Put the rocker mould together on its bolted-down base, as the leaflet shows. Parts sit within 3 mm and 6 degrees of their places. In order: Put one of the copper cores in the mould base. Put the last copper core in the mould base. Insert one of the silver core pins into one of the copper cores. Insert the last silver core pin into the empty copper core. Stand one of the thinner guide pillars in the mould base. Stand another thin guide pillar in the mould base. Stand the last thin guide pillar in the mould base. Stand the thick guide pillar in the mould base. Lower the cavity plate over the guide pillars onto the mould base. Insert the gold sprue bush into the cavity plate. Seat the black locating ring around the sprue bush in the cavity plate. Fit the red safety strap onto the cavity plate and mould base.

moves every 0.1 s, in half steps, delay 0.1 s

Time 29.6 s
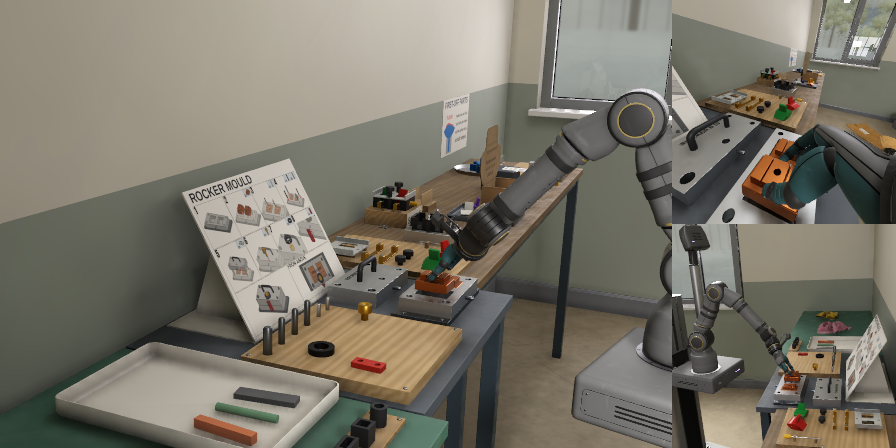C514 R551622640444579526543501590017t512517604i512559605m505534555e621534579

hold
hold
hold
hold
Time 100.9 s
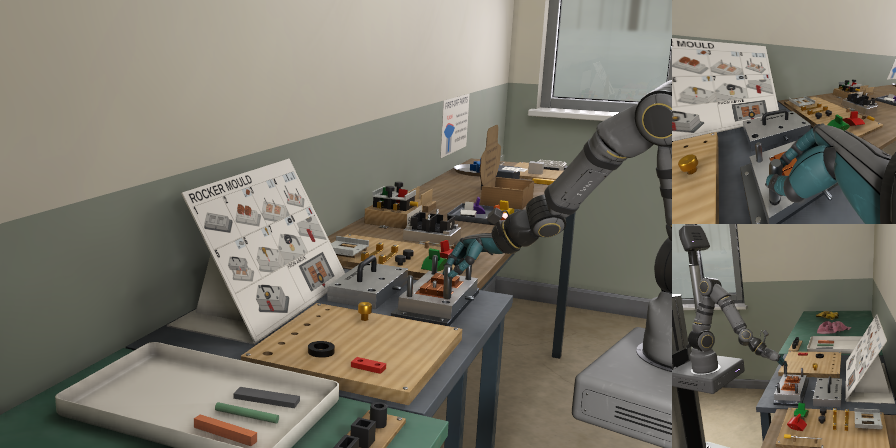C514 R556617627436574480470500595004t514527604i513550605m506538553e629530565

hold
hold
R500500500
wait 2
Rt500513496
hold
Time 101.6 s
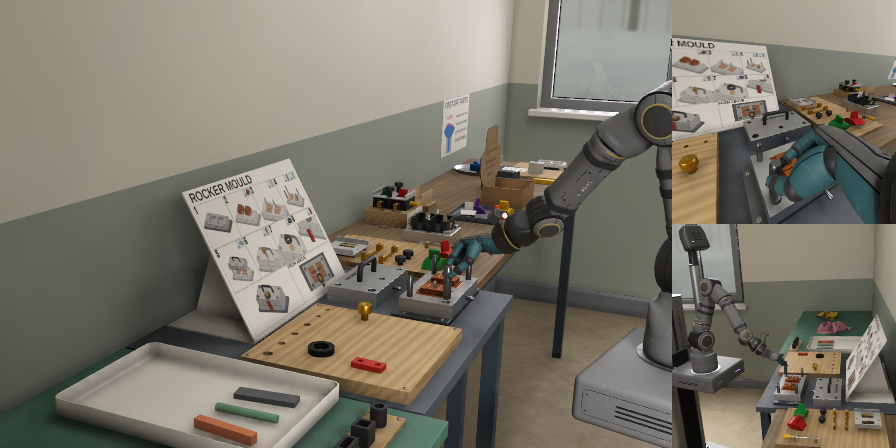C514 R556617627436574480470500595004t514527604i513550605m506538553e628531565

R500502503502500501500
hold
R500504503504500501500
R499504502506500502500
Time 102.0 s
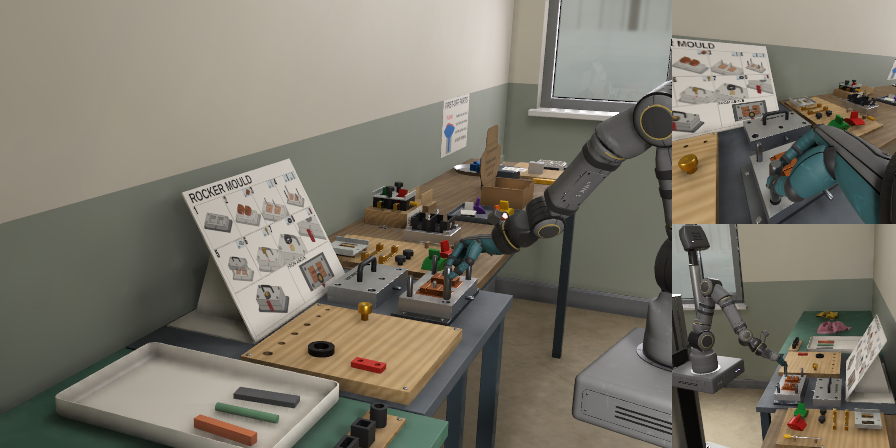C514 R556617627436574480470499595005t513527604i513550605m506538553e627531564

R499504502
R500504503506500502500
hold
R502502501503500500500
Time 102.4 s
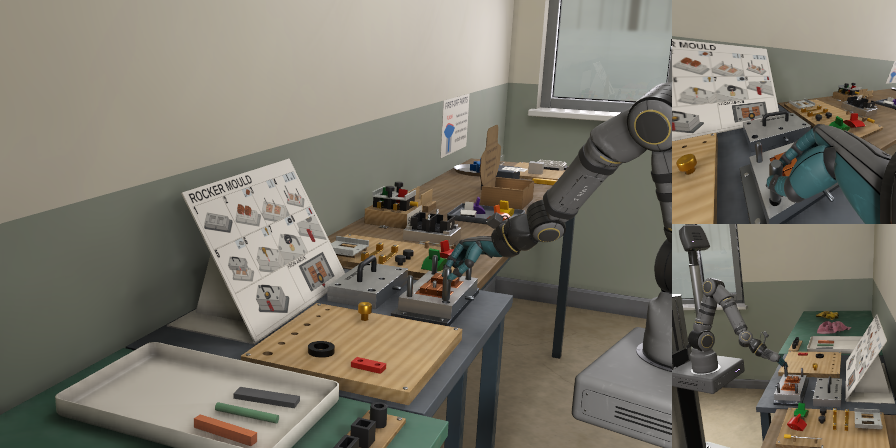C514 R556618627435574482470496595005t513527604i513550605m506538553e625532562

hold
hold
hold
R499500502497500500500
hold
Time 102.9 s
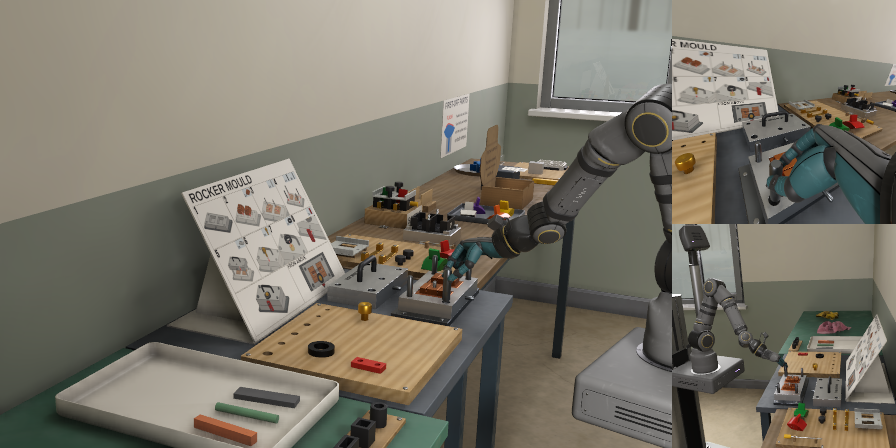C514 R556618627435574483470495595005t513527604i513550605m506538553e624532562

R499500502494500500500
R500500503496500499500
R500502503496500499500
R499504502
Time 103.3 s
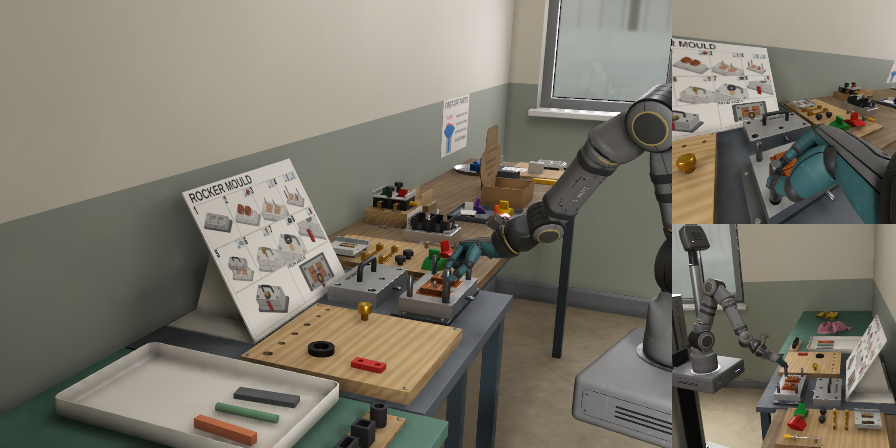C514 R556618627435574482470497595005t513527604i513550605m506538553e624532563

R500508500
R502510501
R502516501
R499518502
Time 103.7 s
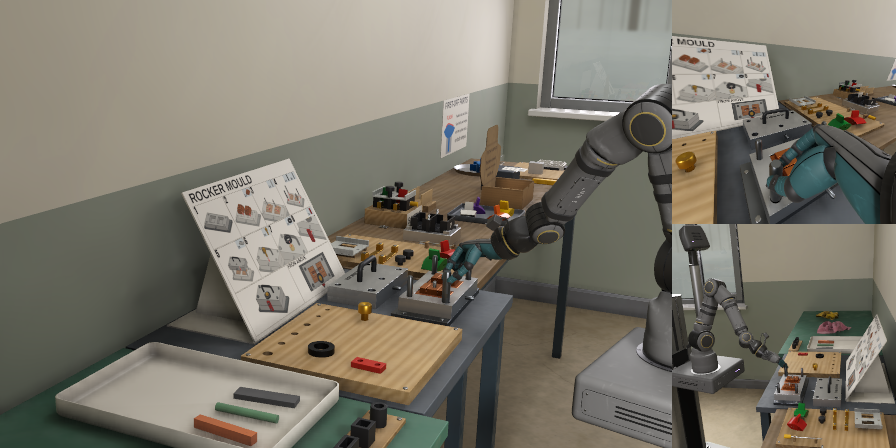C514 R556619627436574481470498595005t513527604i513550605m506538553e623533563

R499522502
R499522502
R502520501
R502514501
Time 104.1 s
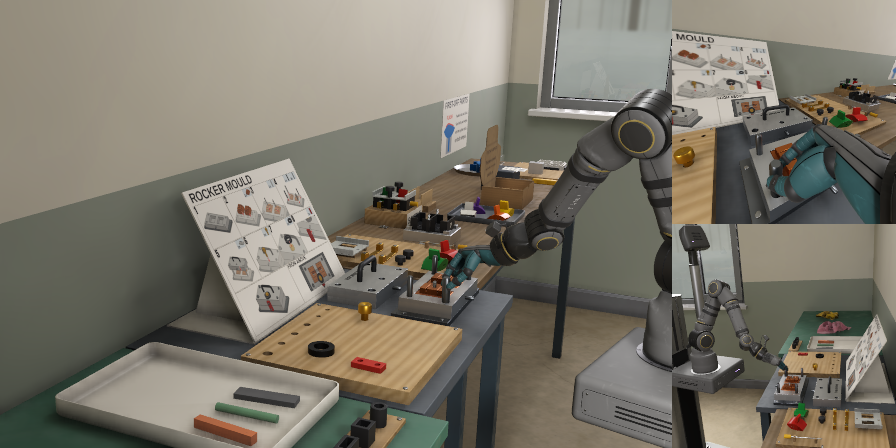C514 R556623627436574481470498595005t513527604i513550605m506538553e618535561

Rt502513496
hold
hold
Rt502510497i502491497
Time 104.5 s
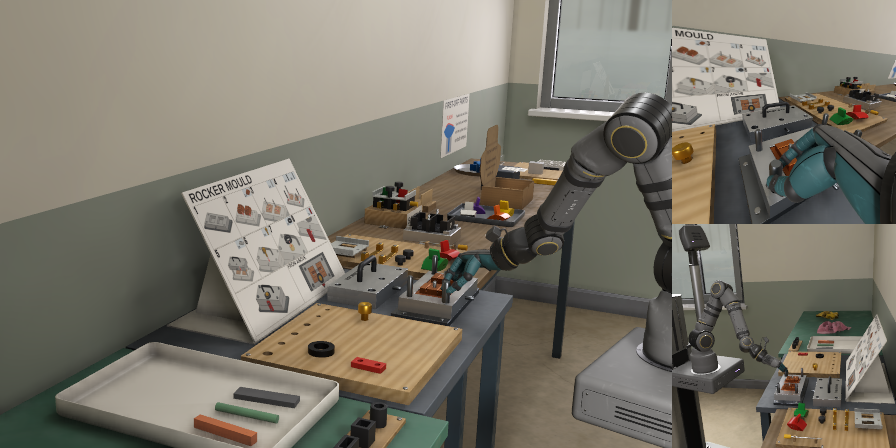C514 R556625627436574481470498595005t513526604i513549605m506538553e616536561

Rt500503499i500497499
Rt500499500i500501500
Ri500501500
Rt500498500i500502500
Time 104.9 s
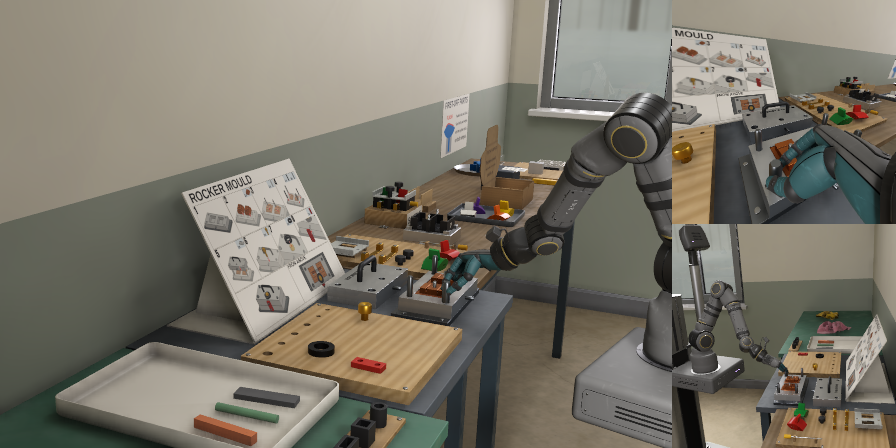C514 R556625627436574481470498595007t513525604i513551605m506538553e616536561

Rt500498500i500502500
Rt500494500i500507500m500500501
Rt500489500i500512500m500501503
Rt500485500i500516500m500499505
Rt500482500i500518500m499500505
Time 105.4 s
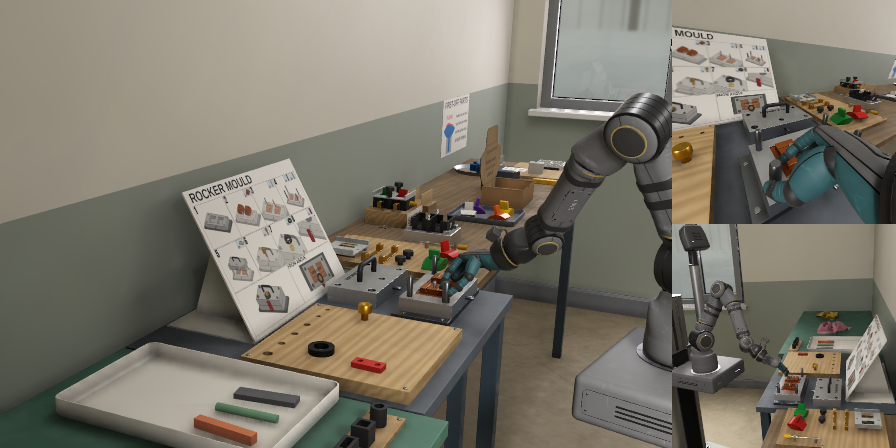C514 R556625627436574481470498595019t513518604i513560606m506538555e616536561

Rt500481500i500519500m499500505
Rt500484500i500518499m500499504
Rt500485499i500515498m500499504
hold
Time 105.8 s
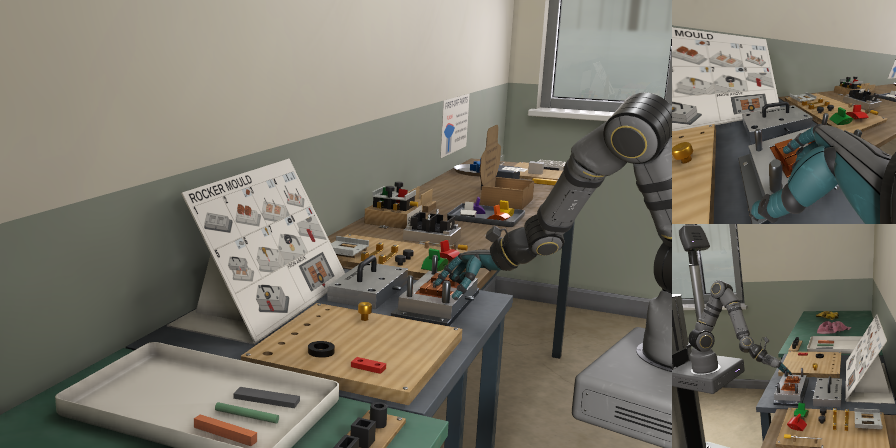C514 R556625627436574481470498595051t513497605i513582605m505537561e616536561

hold
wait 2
R500500503
Ri500502499
hold
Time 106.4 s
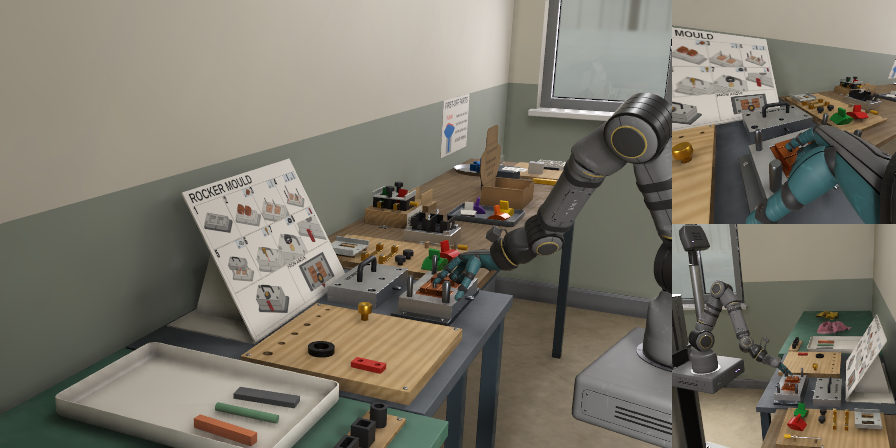C514 R556625627436574481470498595060t513490603i513588604m505537562e616536561

hold
hold
hold
Ri500502499
hold
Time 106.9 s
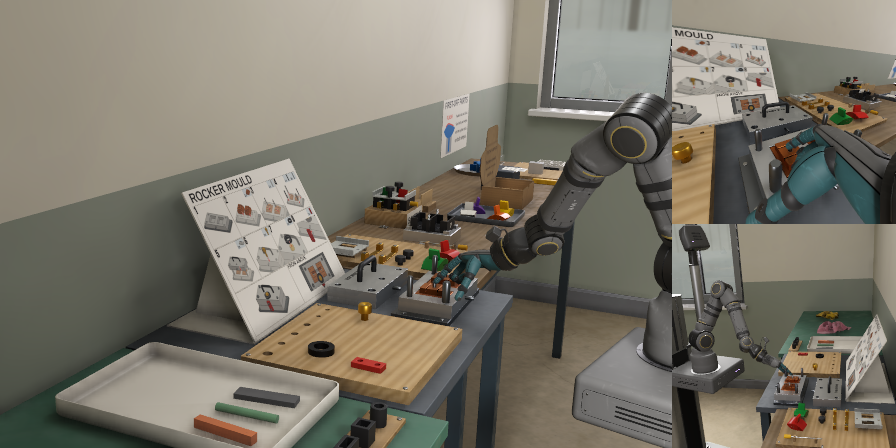C514 R556625627436574481470498595060t513490603i513588604m505537562e616536561

hold
Ri500501499
Ri500499500
Ri500498501
Ri500499501
Ri500501501
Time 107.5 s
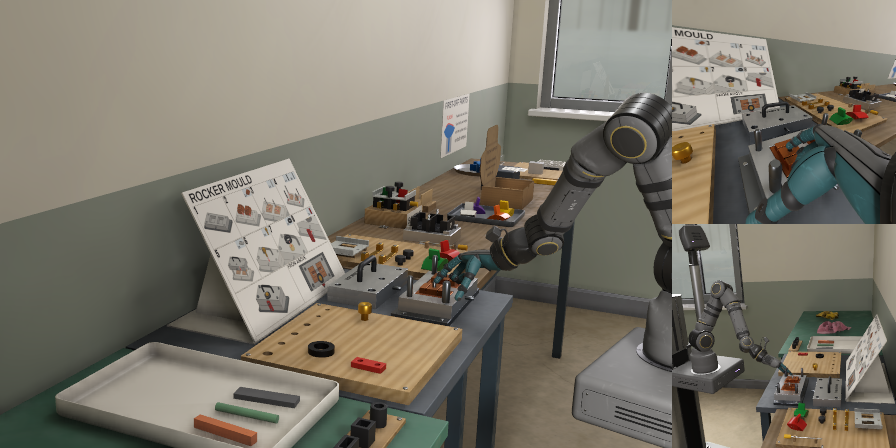C514 R556625627436574481470498595060t513490603i513588603m505537562e616536561

hold
hold
hold
hold
Ri500502499
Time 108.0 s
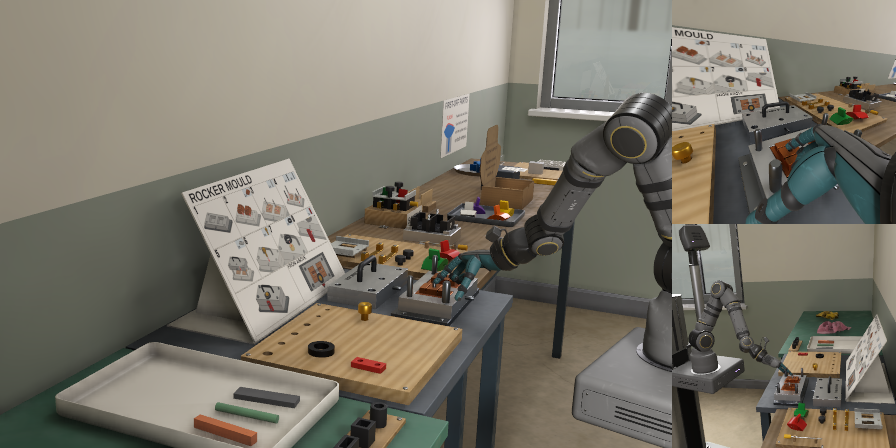C514 R556625627436574481470498595060t513490603i513588604m505537562e616536561

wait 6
Ri500502499
hold
Ri500501499
Ri500499500
Ri500498501
Ri500499501
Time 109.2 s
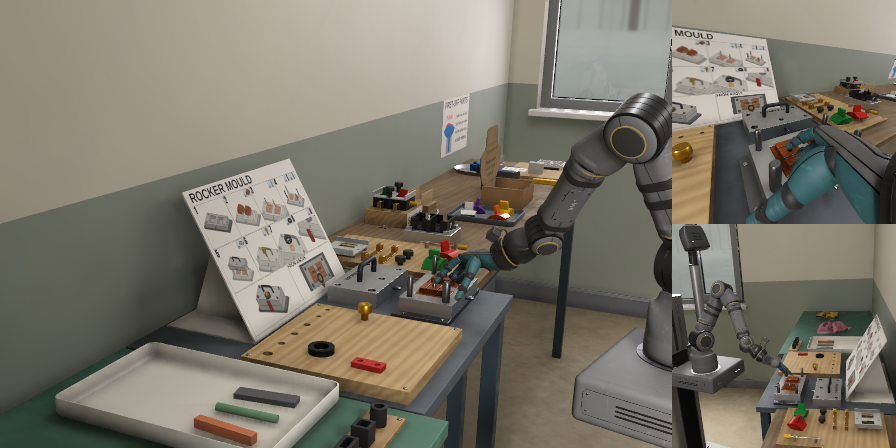C514 R556625627436574481470498595060t513489603i513588603m505537562e616536561

Ri500501501
hold
hold
hold
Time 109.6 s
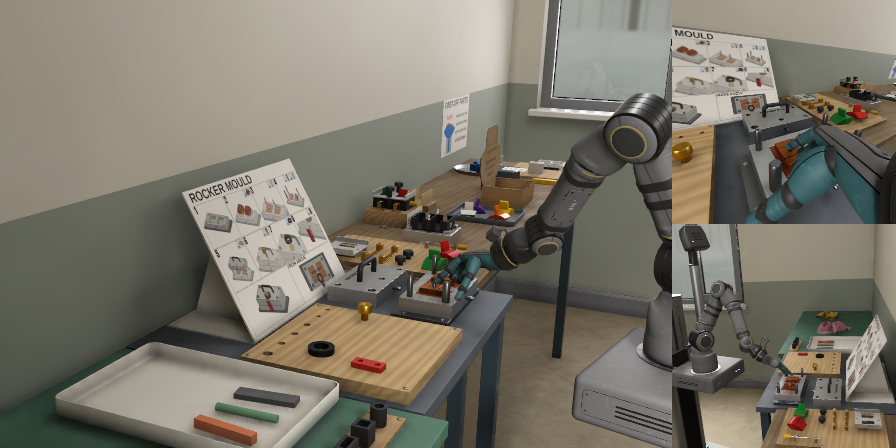C514 R556625627436574481470498595060t513489603i513588604m505537562e616536561

R502498501
R512486505
R522472508499500502500
R527460520495500506500
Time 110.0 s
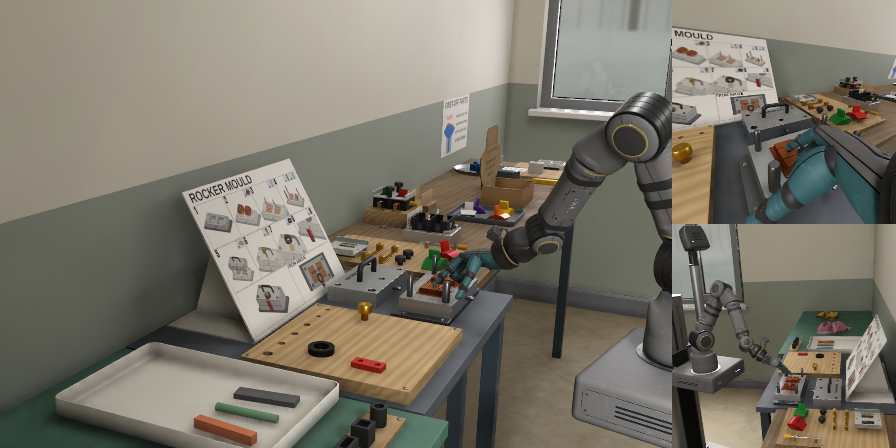C514 R556624627436574481470498595060t513489603i513587605m505537562e616536561

R523454532494500510500
R499454551505488504500
R473458563519476490500
R448468571533464476500
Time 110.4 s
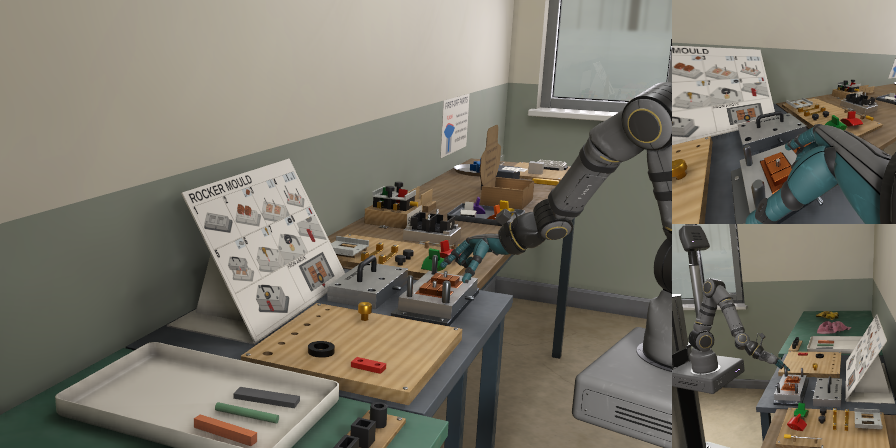C514 R559616633434572479467498595060t513489603i513587605m505537562e624532566

R434478572540458468500
R425488570543456465500
R419494571543454465500
R415496570543454468500
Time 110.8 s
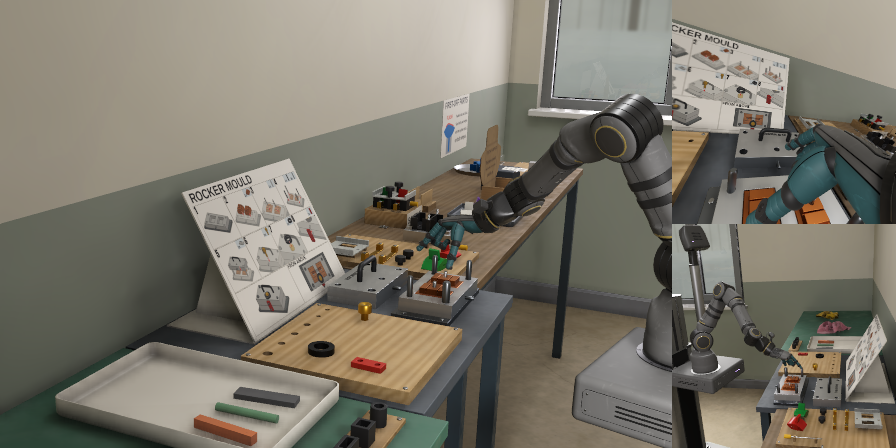C514 R549613644452586483445486582060t513489603i513587605m505537562e613537569

R411498571543452468500
R405498575543452471500e425584552
R404502576545454472500
R409510570539458478500
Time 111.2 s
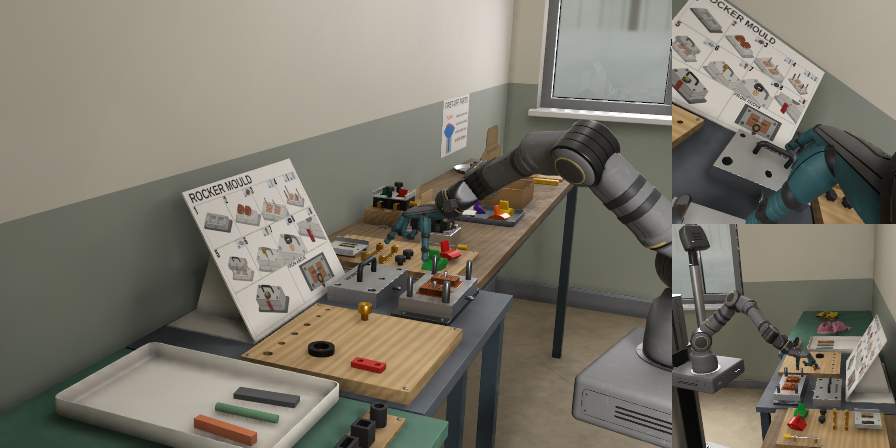C514 R535613657472596495422481560060t513489603i513587605m505537562e600549576

R421520559534466484500
R447526541522478492500
R467528524
R485520511
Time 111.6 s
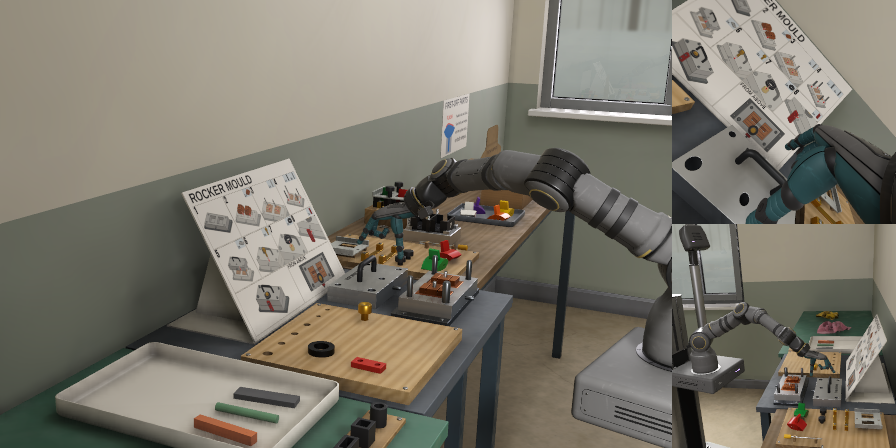C514 R523617666481598507411480541060t513489603i513587605m505537562e593562586

hold
hold
hold
hold
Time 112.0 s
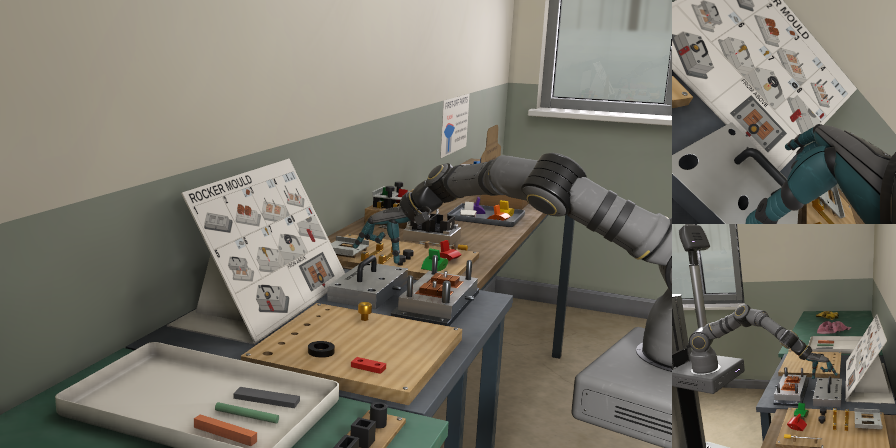C514 R522619667481598508411479541060t513489603i513587605m505537562e592564588

Rt504502501i500504498m500500501
Rt526518502i502510496m500499513
Rt547544492i505523487m498524538
Rt547567475i508530480m498568537
Rt519578461i508525480m499587514
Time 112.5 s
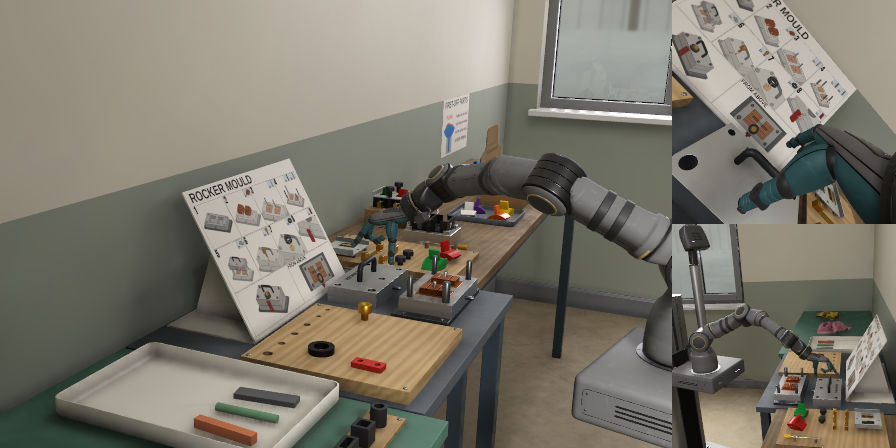C514 R522619667481598508411479541050t536503605i515595602m505537577e592564588

Rt491563464i505517484m501570491
Ri503507492
Rt486514493i501501498m500509493
Rt494503499i499486508m500494503
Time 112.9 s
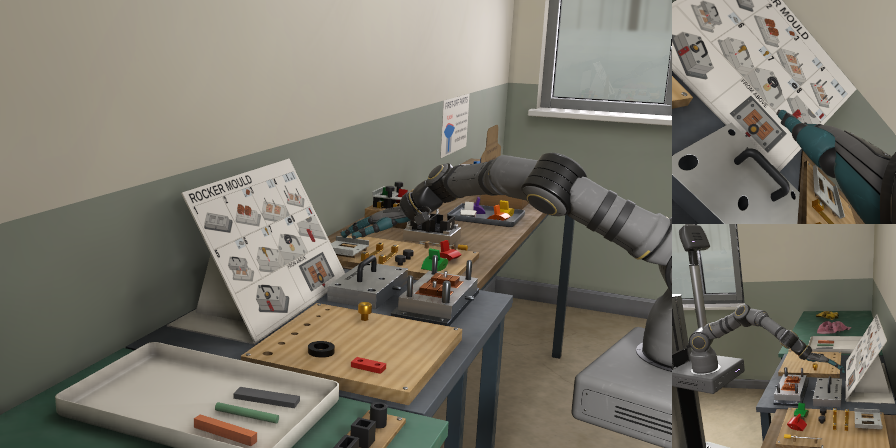C514 R522619667481598508411479541026t555582565i522618584m504623592e592564588

Rt501498502i498467510m500473510
Rt503496503i498457504m500456506
Rt503496503i498465496m500456498
Rt503497502i499481494m500473494
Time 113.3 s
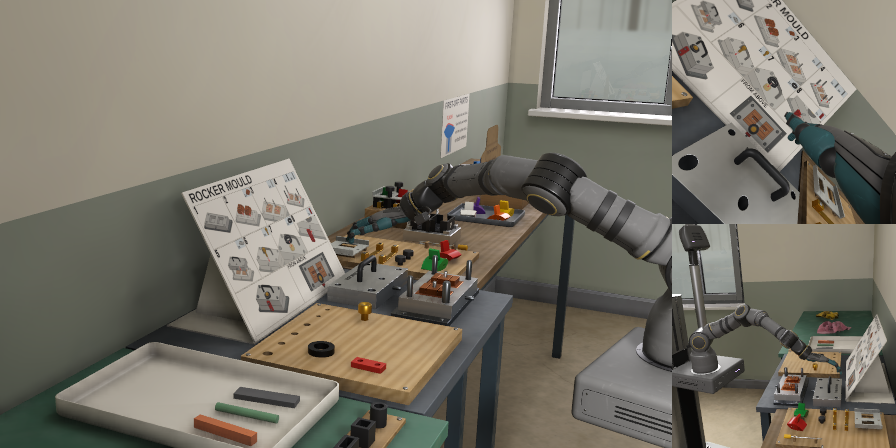C514 R522619667481598508411479541000t551584565i520588595m504599600e592564588

Rt502498500m500489496
Rt502499501i500497498m500496498
hold
R499506502
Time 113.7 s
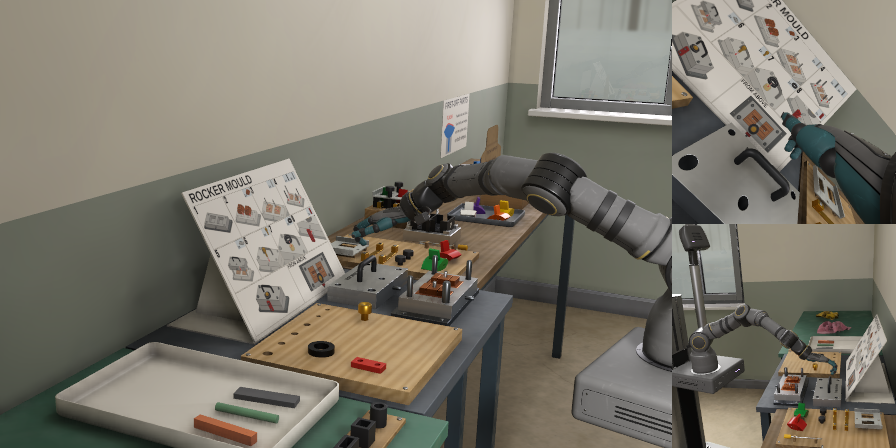C514 R522619667481598508411479541000t554581566i519569589m504572595e592564588

R492520504501500498500
R488536505
R486550507t500499500
R488558508
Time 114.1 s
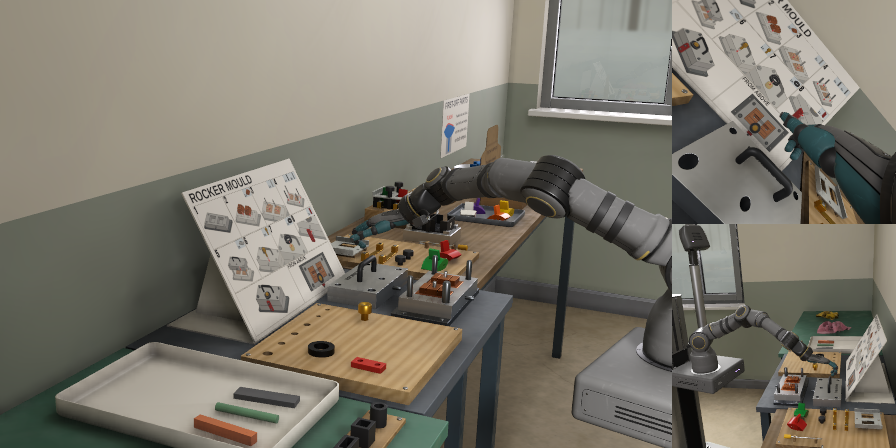C514 R521621667481598509411479540000t554581567i519568588m504571594e592566588

R489558507t500499500e490536512
R492552504
R499544502
R502530501
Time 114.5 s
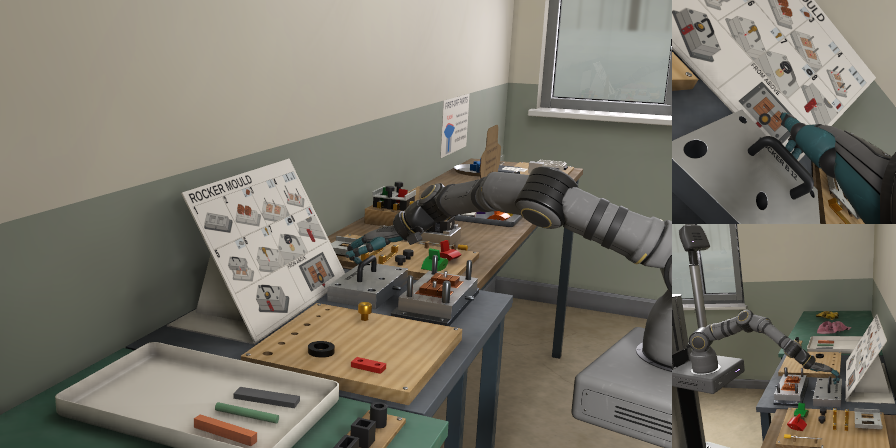C514 R519630668482598509411480540000t554580567i519568588m504571594e590571590

R503516500t500501500
hold
hold
R502500501t501500500
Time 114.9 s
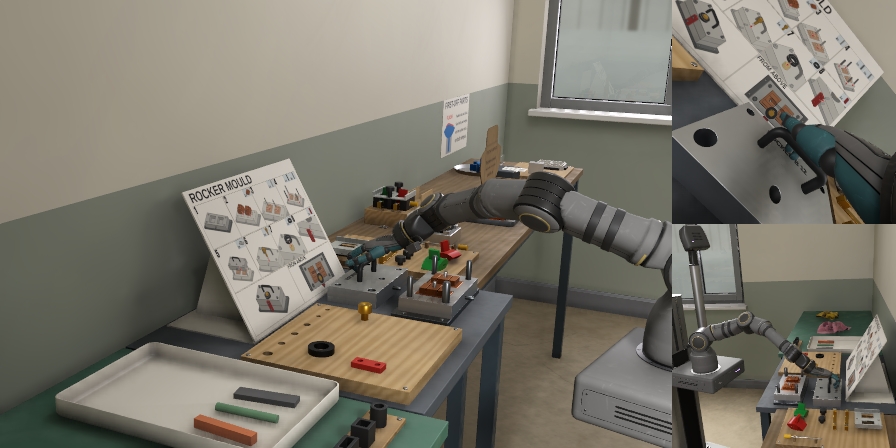C514 R519634668481598509411479540000t555580567i519568588m504571594e590573591

Rt499500500
Rt500499500
Rt499500500
Ri500489494m500488493
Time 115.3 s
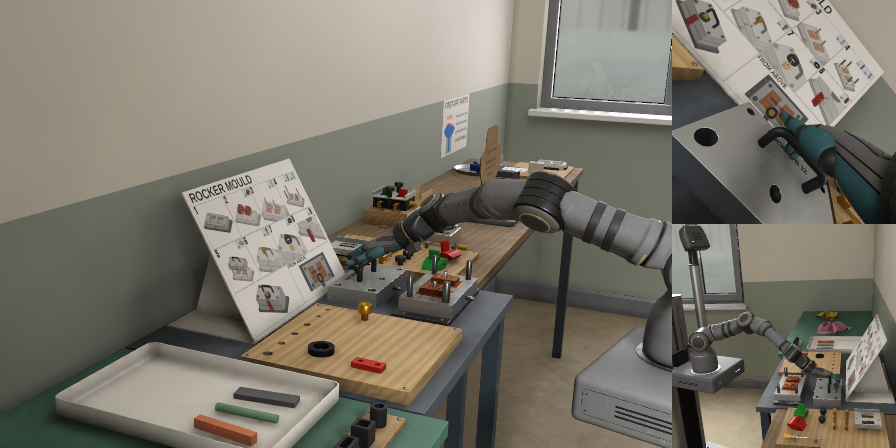C514 R519634668481598509411479540000t554581567i519568588m504571594e590573591

hold
Ri500490494m500489493
Ri499491493m500490492
Ri499492492m500491491
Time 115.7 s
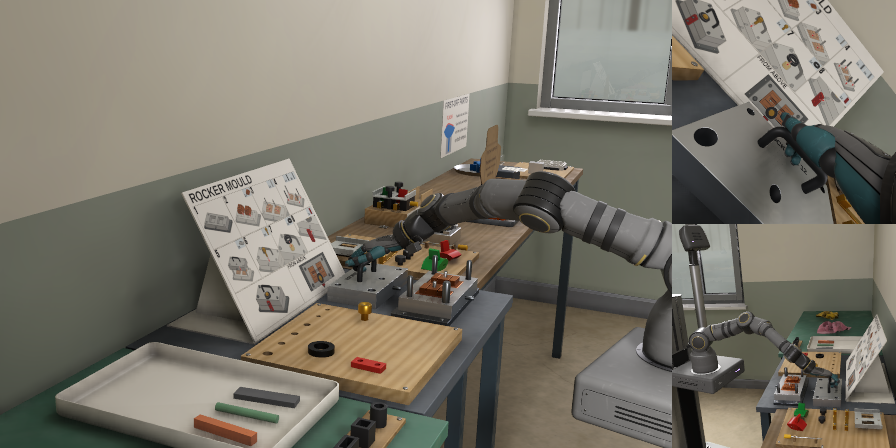C514 R519634668481598509411479541000t554580567i519557582m504559586e590573591

Ri500493492m500492491
Ri500494492m500494491
Ri500498497m500494491
Ri500501501m501494490
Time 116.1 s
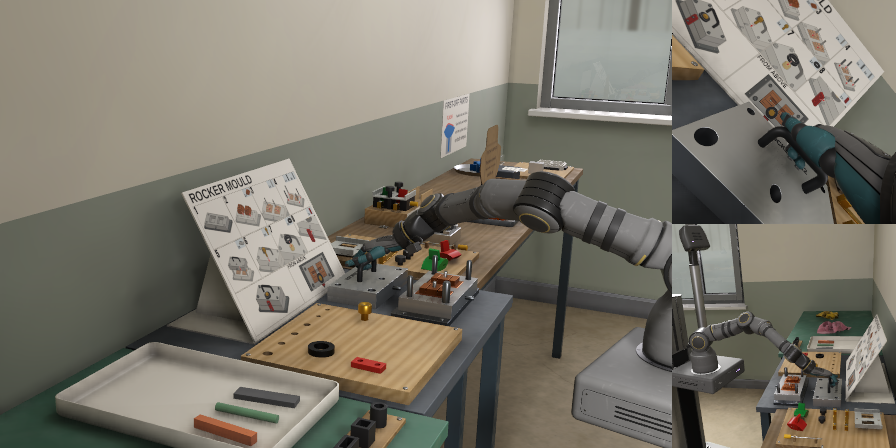C514 R519635668481598509411479541000t554580567i518548573m504549575e590573591

Ri500499499m500500499
Rm500499498
Ri500498497m500499498
Ri500498496
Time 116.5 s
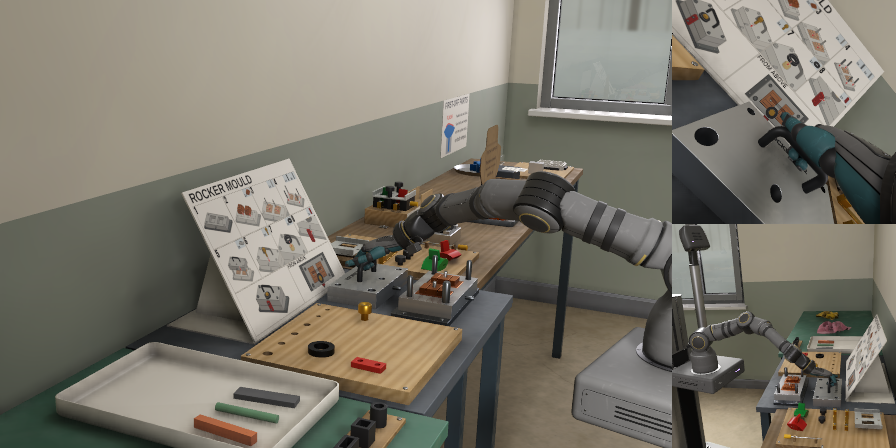C514 R519635668481598509411479541000t554581567i518547573m505545571e590573591

Ri500497495m500498495
hold
Ri500498496m500499495
Ri500498496m500499495
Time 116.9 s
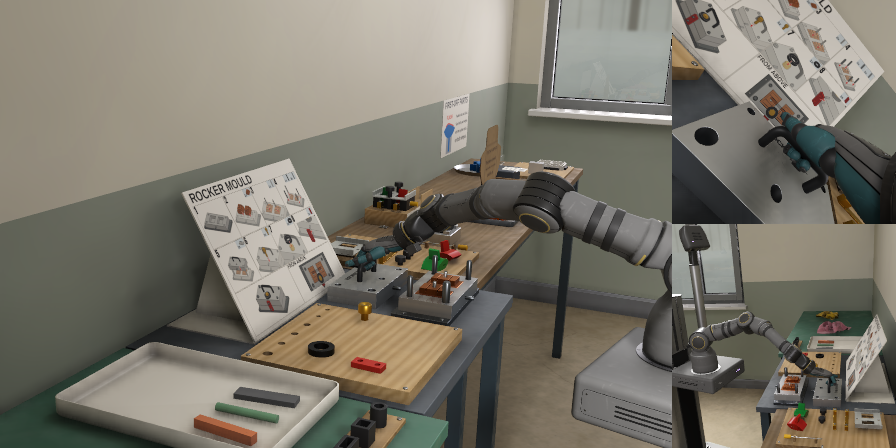C514 R519635668481598509411479541000t554581567i518544569m504543566e590573591

Ri500498496
R502488501499500502500i500498496m500499495
R502472501495500503500i500499496m500499496
R502456501490500505500i500499496m500500496
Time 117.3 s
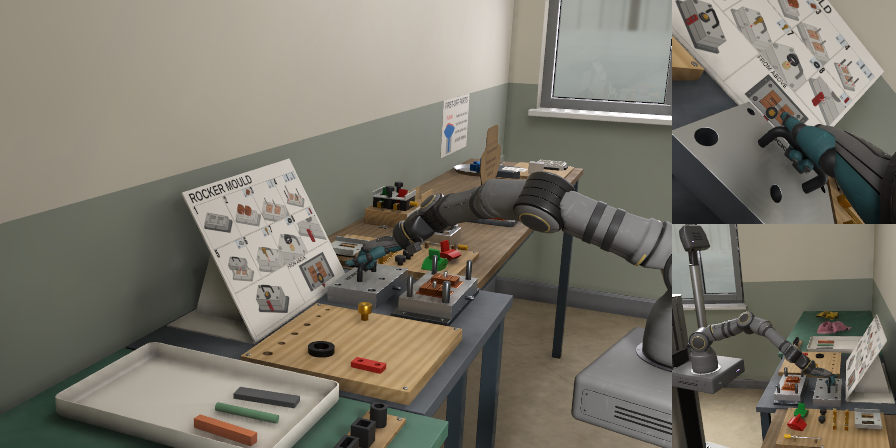C514 R519635668481598508411479541000t554581567i518542565m504542562e590573591

R503438503488500505500t499500500i500499496m500500495
R506420500490500505500t497502499i500499496m500500495
R511398496t496502499i501499496
R526388488497500503500t496502499i501499496m500500496e511450478
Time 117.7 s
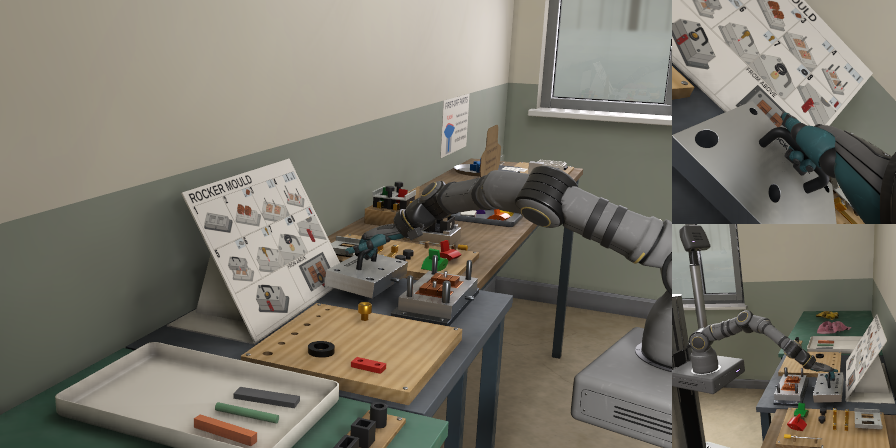C514 R519627668479598502411480542000t553581567i518540563m504541559e591571592

R546380473t496502500i500499496m500500496e519428456
R573396457t496501500i500499496m500500496
R597420444i500499496m500500496
R614448434t498501499i500499496m500500496
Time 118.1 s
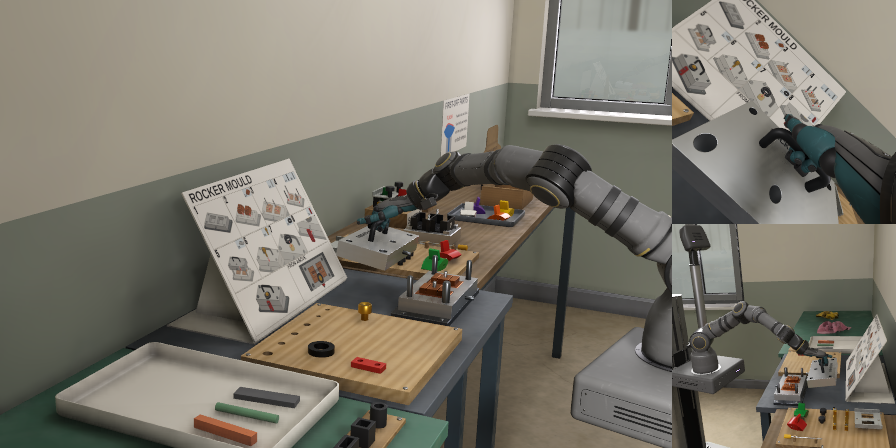C514 R526610664478597502412479542000t548583566i519539560m504540556e594560587

R623474429t498501499i500500496m500501496e562410427
R616494431i500500496m500501496e563424438
R601510439i500500496m500501496e558442453
R576522454i500500496m500501496e543462474
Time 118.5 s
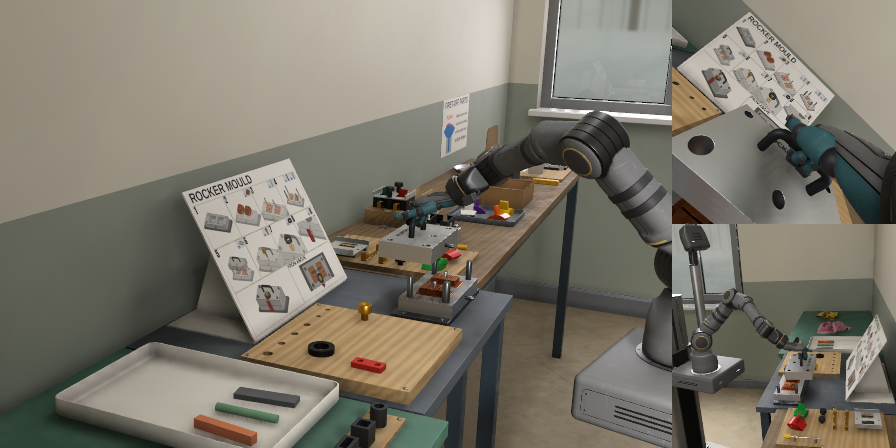C514 R545607653477597502412478542000t546584565i519538557m505540553e603545575

R546530473i500500496e522484490
R523524488i500500496m500501496e503498500
R508514496i500500496e497502503
Rm500501496e497502503
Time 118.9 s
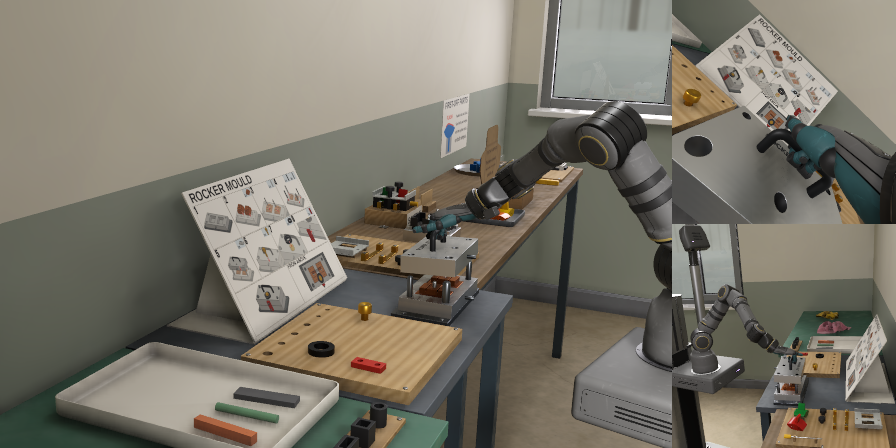C514 R552613649477597501412479542000t546584565i519537554m504540551e608541571

Ri501500496
Rm500501496
Ri501501496
Ri500501496m500501496
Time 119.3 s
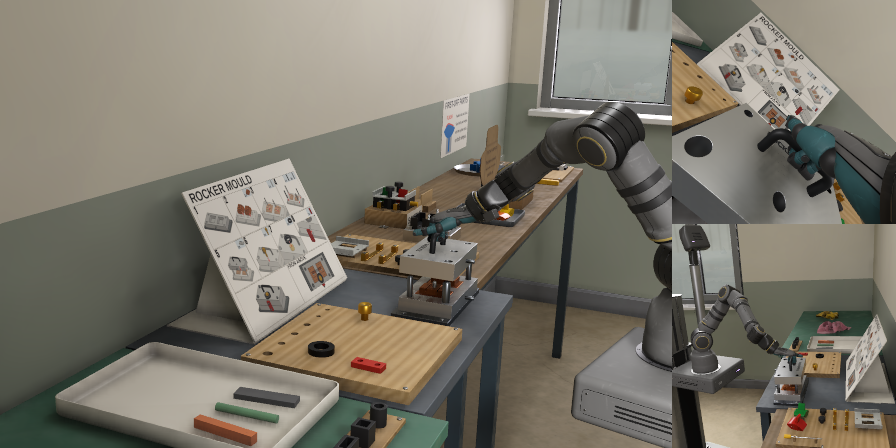C514 R552614649478597501412479542000t546584565i519537552m505539549e608541572

Rt501499500
Ri500501496m500502496
R504490501501502498500t504498501m500502496
R506492500503504497500t506498502
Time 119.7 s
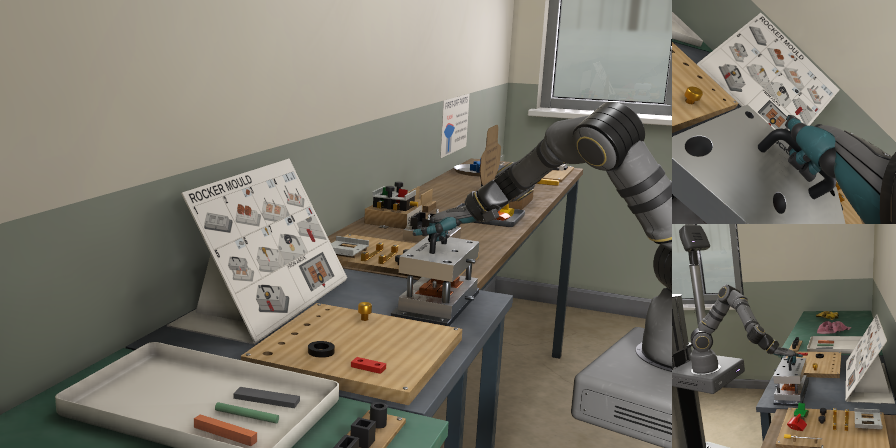C514 R552614649478597501412479542000t546584565i519537550m505539547e608541572

Rt507497502i500501497
R506494500503504497500t506497501
R506496500
R506500500
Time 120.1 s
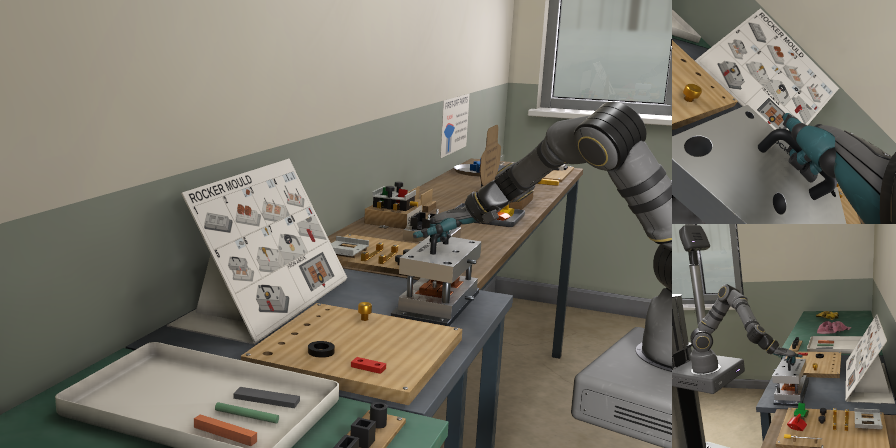C514 R552614649479598503412480544000t552581566i519537549m505538546e608541571

R503502500
R503504500
R503512500
R503518500
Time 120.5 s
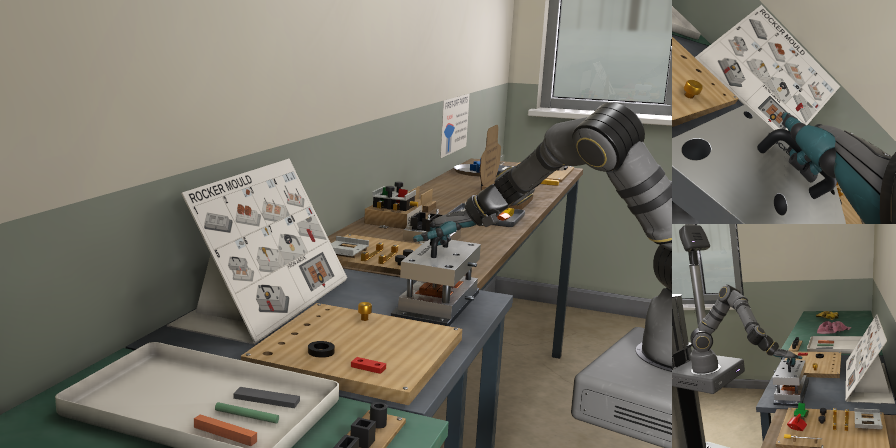C514 R553616649479598503412480544000t553581566i519537549m505538546e608541571

R503526500
R503526500
R503526500
R504524501
